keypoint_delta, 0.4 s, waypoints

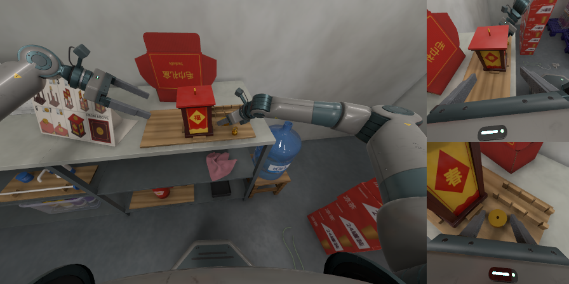R 63 479 583, -42 71 56, 80 0 60, 72. L -255 306 465, 73 64 25, 33 0 -95, 128. Base. Camera 1349, 0 74 67, 100 0 0

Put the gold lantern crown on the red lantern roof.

R500500500525500519476500481 L500500500 B500500500
